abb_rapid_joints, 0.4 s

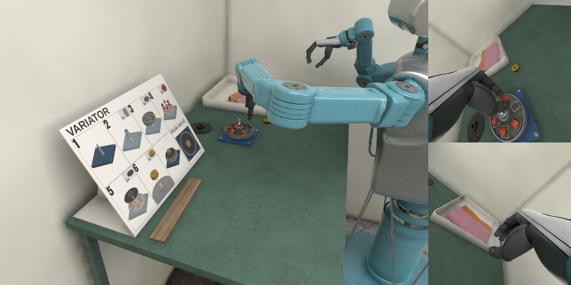R joints 71 30 -26 135 36 -111 42, 533 -170 204, 34 5 -94, 93 15 35, 24, tips 15 27 124, 21 66 125, 4 66 125. L joints 119 62 -102 102 108 -53 -21, 559 247 92, 0 1 -100, -56 83 0, 3, tips 16 -33 124, 16 -57 126, 7 -45 63. Torso joints 163. Base. Camera -22 1084 565, 58 -64 -50, -74 -67 0
T_ROB_R: MoveAbsJ [71.4,30.3,-26.0,135.4,35.5,-111.3,41.6], vmax, fine, tool0;
T_ROB_R: g_MoveTo 24.4;
T_ROB_R: Set_thumb [14.9,26.9,124.2];
T_ROB_R: Set_index [21.0,66.4,125.0];
T_ROB_R: Set_middle [4.2,66.3,125.1];
T_ROB_L: MoveAbsJ [119.3,62.2,-102.4,102.0,108.3,-53.4,-20.9], vmax, fine, tool0;
T_ROB_L: g_MoveTo 2.7;
T_ROB_L: Set_thumb [15.6,-33.3,124.1];
T_ROB_L: Set_index [16.4,-57.1,125.6];
T_ROB_L: Set_middle [6.7,-44.8,62.8];
Set_torso [163.0];
Set_base [0.0,0.0,0.0];

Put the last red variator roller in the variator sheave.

T_ROB_R: Set_thumb [15.1,27.2,124.5];
T_ROB_R: Set_middle [4.3,65.5,125.3];
T_ROB_L: MoveAbsJ [116.0,62.3,-103.0,102.1,106.5,-50.3,-21.6], vmax, fine, tool0;
T_ROB_L: g_MoveTo 0.5;
T_ROB_L: Set_thumb [17.1,-44.3,121.0];
T_ROB_L: Set_index [17.9,-47.0,122.0];
